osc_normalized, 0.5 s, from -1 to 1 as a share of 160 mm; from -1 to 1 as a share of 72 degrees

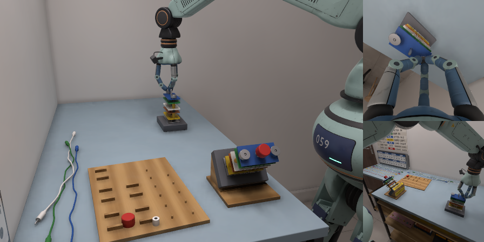R 425 -502 145, 0 -1 -100, 19 -98 1, 7, tips 0 -12 147, 11 6 146, -7 7 145. Base. Camera 708 654 405, -26 -91 -32, -96 28 0

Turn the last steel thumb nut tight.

[0.002, -0.004, 0.038, 0.003, -0.006, -0.491, 0.83, 0.000, 0.000, 0.000, 0.000, 0.000, 0.000, -0.026, -0.010, 0.006, 0.000, 0.000, 0.000]
